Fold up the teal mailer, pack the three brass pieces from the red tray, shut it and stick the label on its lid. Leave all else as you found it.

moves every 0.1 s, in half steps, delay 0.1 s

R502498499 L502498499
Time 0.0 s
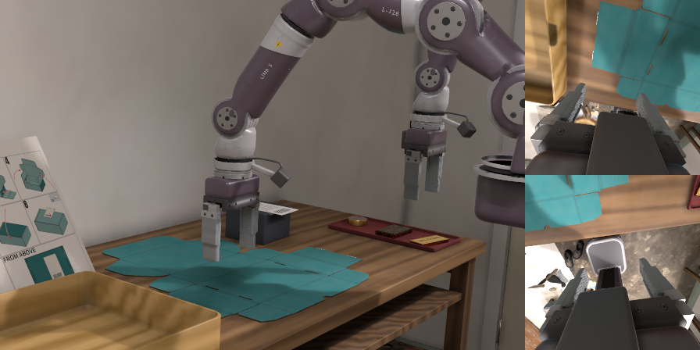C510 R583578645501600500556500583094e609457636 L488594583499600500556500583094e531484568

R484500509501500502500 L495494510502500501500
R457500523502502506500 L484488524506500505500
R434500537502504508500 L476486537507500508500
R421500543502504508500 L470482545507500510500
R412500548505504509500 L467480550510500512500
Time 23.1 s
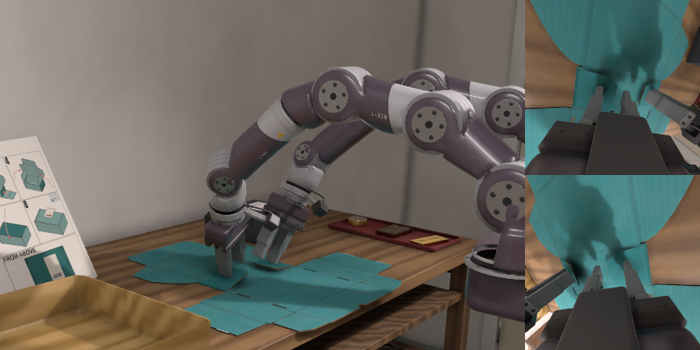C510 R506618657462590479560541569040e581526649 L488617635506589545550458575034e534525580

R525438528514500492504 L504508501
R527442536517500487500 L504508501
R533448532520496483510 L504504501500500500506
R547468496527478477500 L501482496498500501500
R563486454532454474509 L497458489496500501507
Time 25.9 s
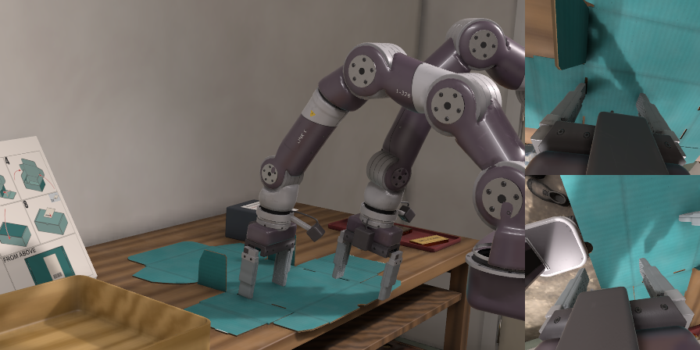C510 R552619620487599511422483560094e594502618 L504622621489599508561500579094e546514586

R498498501
hold
hold
R496516501 L502514499
R490530503500498500500 L502516499
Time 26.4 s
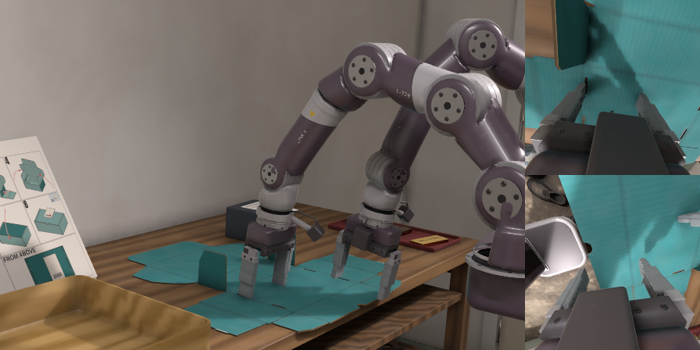C510 R551620620487599511422483560094e593502618 L504622621489599508561500579094e546514586

R489528505
R490516507
R490506509
R488496510501500502500
R492486507
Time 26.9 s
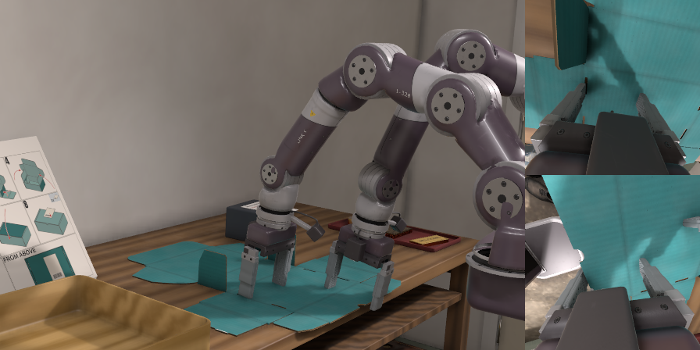C510 R548625622487599511421483559094e589507618 L504622621489599508561500579094e546514586

R493478504503500503500
R493476504504500505500
R492474502502500506500
R490474503
R491474505
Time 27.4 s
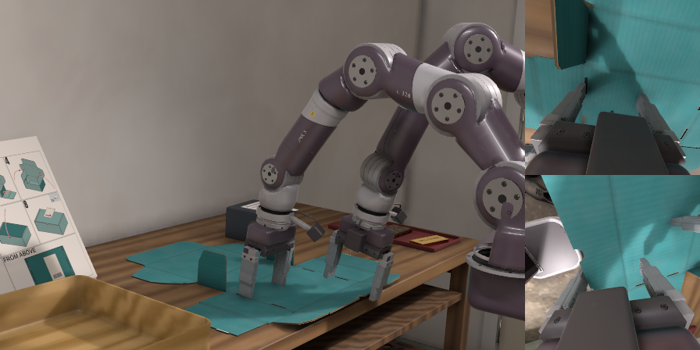C510 R548620623484598512421480559094e592504618 L504622621489599508560500580094e546515586

R487472506
R486472508
R481470512
R477468513
R474470516
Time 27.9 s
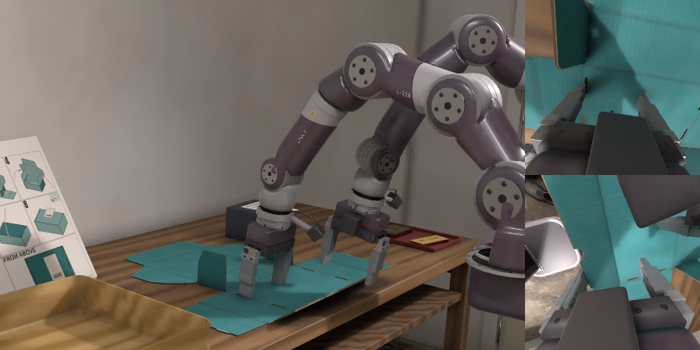C510 R545613625485598512421480559094e594500620 L504622621488599508560500580094e546515586

R470474519501502502482
R470480519
R474486518
R485492511
hold
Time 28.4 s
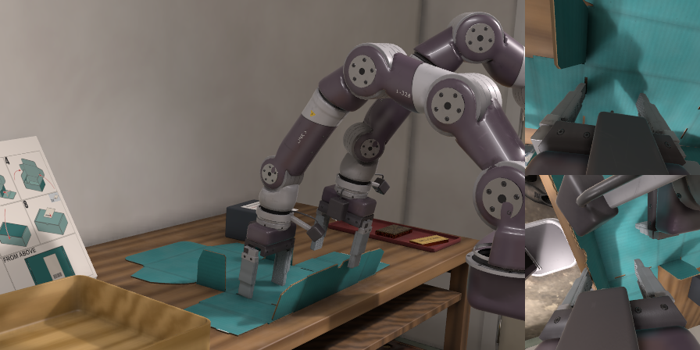C510 R539607629485598512422480559076e594499622 L504622621489599508560500580094e546515586

hold
R487496519501498504482
R477496536502496506470
R474504537
R474512531
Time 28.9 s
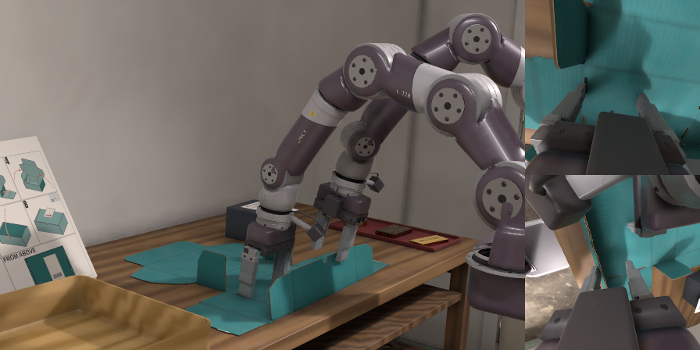C510 R536607634482598512421478558047e593500624 L504622621488599508560500580094e546515586

R475520528
R476524526
R481522520
R486520515
R489518512
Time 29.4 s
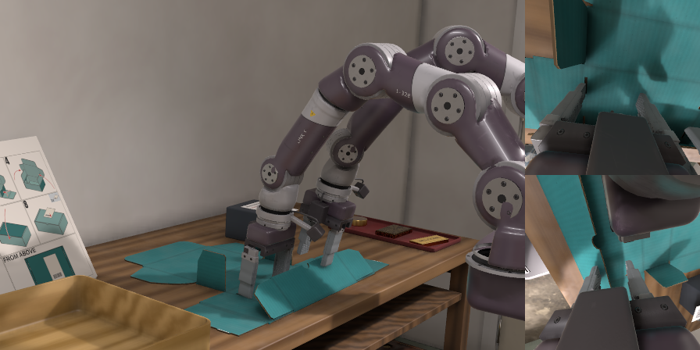C510 R530612639482598512421479558047e588505628 L504622621488599508560500580094e546515586

R489520512
R490522509
R490522509
R490522509
R490524509
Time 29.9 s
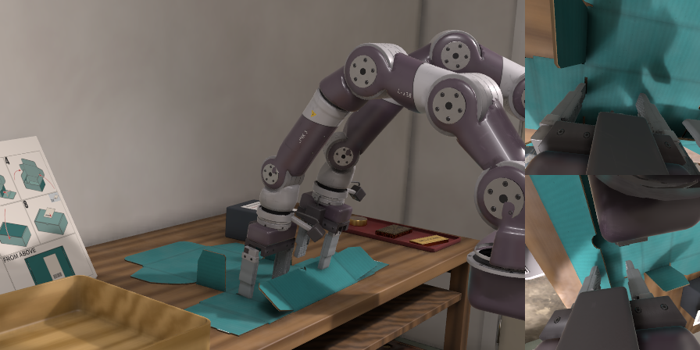C510 R529614640483598511421480558047e586508629 L504622621488599509560500580094e546515586

R490524509
R492524509
R492524509
R492524509
R492524509
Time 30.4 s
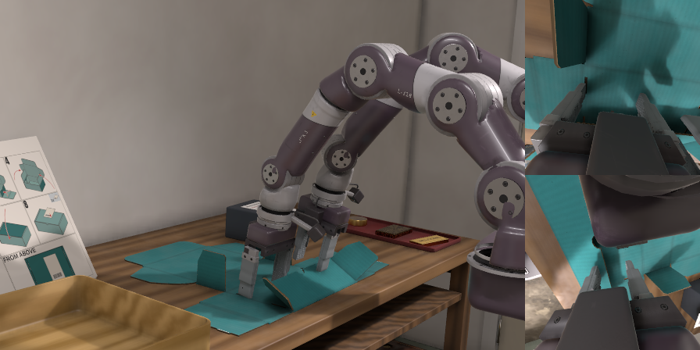C510 R528615641483598511421480558047e585509629 L504622621488599509560500580094e546515586

R494524508
R494522508
hold
R497514505
hold
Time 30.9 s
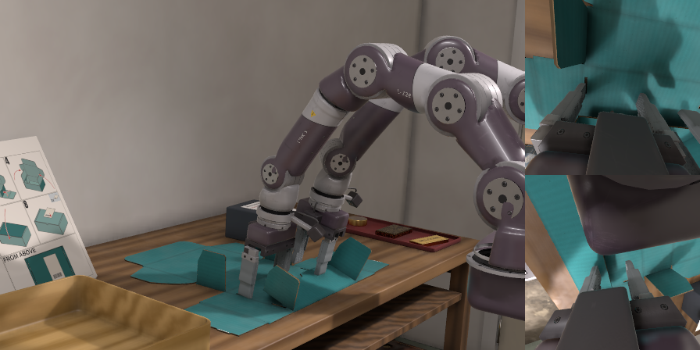C510 R528617641483598512421479558047e585510630 L504622621488599509560500580094e546515586

hold
R499508504
R508486498
R520462490
R533450478499498498500
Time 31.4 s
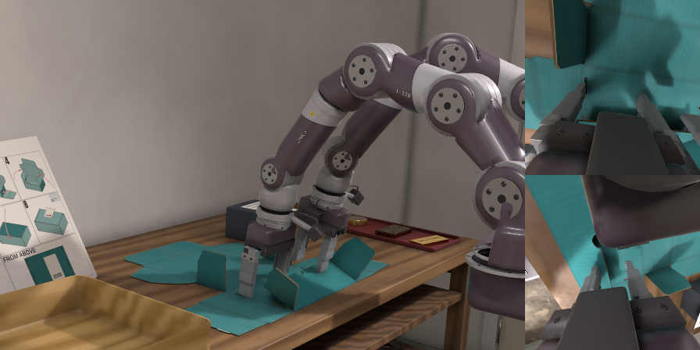C510 R529615640482598512421479558046e586509629 L504622621489599508560500580094e546514586

R543450468496498493500
R550462464493500490500 L505508496
R552474463492500486497 L505494496
R548468473489500485500 L505460494
R543458485490504486500 L503422489500496500465
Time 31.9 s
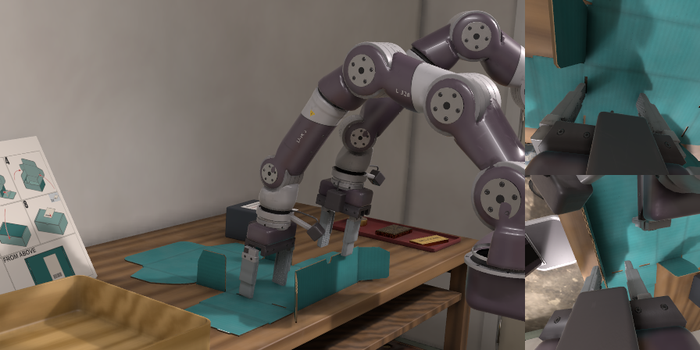C510 R541604632491599507420489558044e595498626 L504621621489599508561500580094e547514586

R539468497493518490500 L507404469501476496500
R533488505494538494500 L508408450502454491464
R526498511495568497500 L510440443502442491500
R524500516496588499500 L513474446502440493500
R519498515498584499500 L514492458503446495500
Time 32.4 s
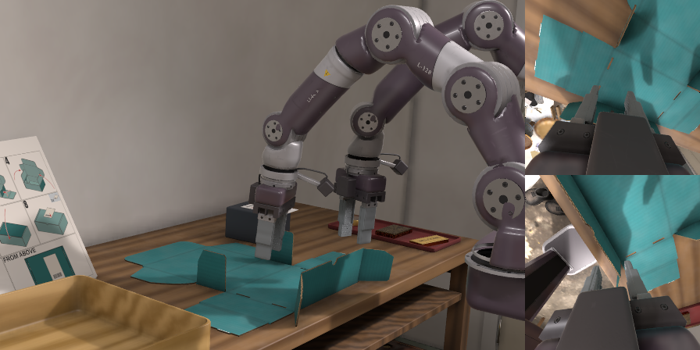C510 R549599633498600502448497586043e600493627 L506601609492599507529496596049e553499576

R516498512498570501500 L515498468503456495500
R516500510498564501500 L512500471503462495500
R516498510498566501497 L514500471503458497497
R516498512498578501500 L520500463505438496500
R521500515498590499500 L523502453507418496500
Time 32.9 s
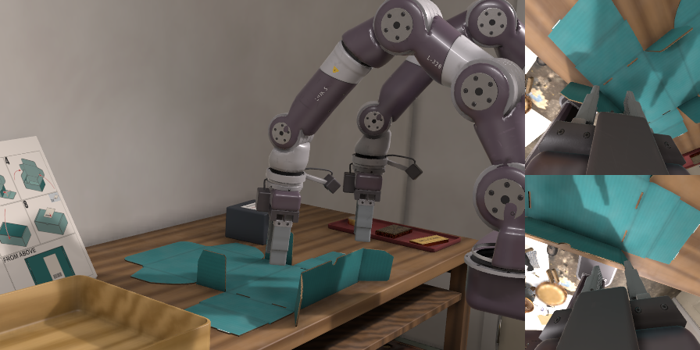C510 R553599636498600501516499599041e603492629 L509601600493599507484492598046e556496570

R521500513496584499500 L527502450507410496500
R518500511496570501500 L527502452506408494497
R520500511499566502500 L527502456509410495500
R522502510497568503500 L527504458507414496500
R519502509495576504500 L526502461505422496500
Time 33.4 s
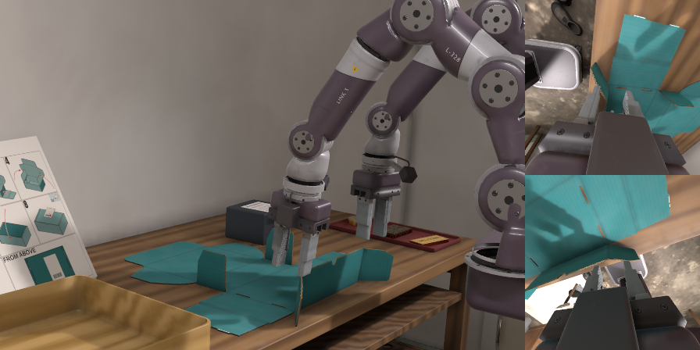C510 R559599640498600500578502562040e606491631 L516602587491599509415487551043e560491563

R519504509495582504500 L521502466505434496497
R517504507497590505500 L517502472505446496500
R519506507498596507500 L513500475503458497500
R519506507496598507500 L510500484500478500500
R516504506496596507500 L505500496500494500500
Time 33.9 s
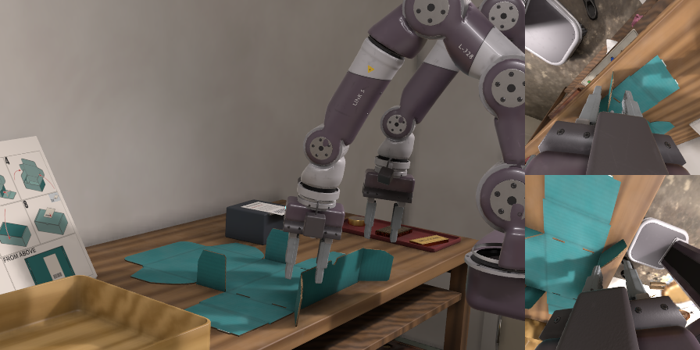C510 R563601642492600501598508482041e609489632 L520602579489599508401489500040e564489558

R516504506497592509500
R516506506498586507500
R514504504498576507500
R513504502498566507500
R511504503497554505500
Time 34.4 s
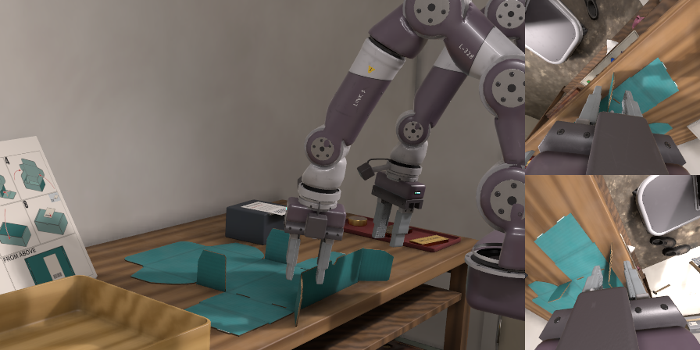C510 R567603643488599507553512416040e612488631 L520602579489599508401489499040e564489558

R509502503499542502500
R505500503499524502500 L502498499
hold
R502500499500500500500
hold
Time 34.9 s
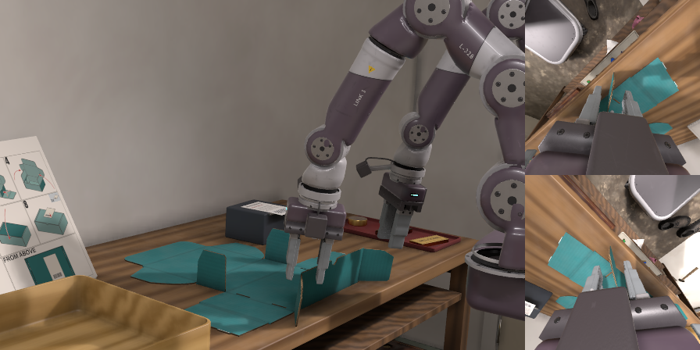C510 R568603644487599509530512405040e613488631 L520602579489599508401489499040e564489558

R502502501 L502500499
R500514506499496498500 L500514500498500499500
R495530512499492496481 L498528501498498499482
R493540511499494498500 L497538503
R495540506500498500474 L499542502500500500477
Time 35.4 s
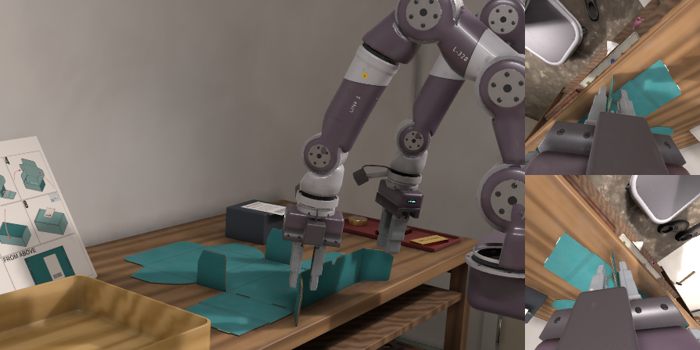C510 R567608646489599508534511406022e609490632 L520607579490599507401490498022e561491560

R501528502 L498528501500500500500
R504518501 L502516499
R504520501
R503520503499498496500 L500516500497502497500
R497516511497482490500 L490514501493518492500
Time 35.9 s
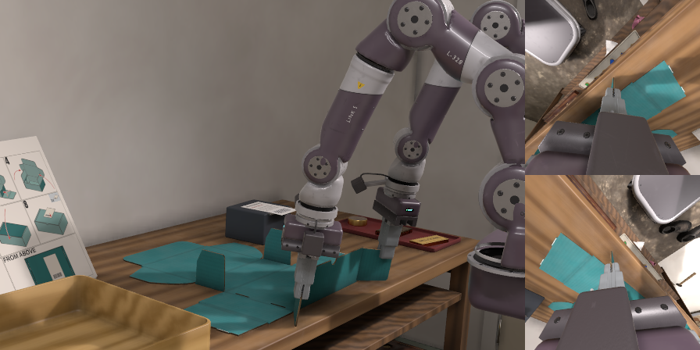C510 R567611646488599508535512407002e605493634 L519610580489599508401489499002e558494562

R490514522495460485500 L476512505488540487500
R479512534500432485500 L462510512488568493500
R470514538505410490500 L456512520491590498500
R462514534507402496500 L458514527496600501500
R458516525508402498500 L464516534498600501500
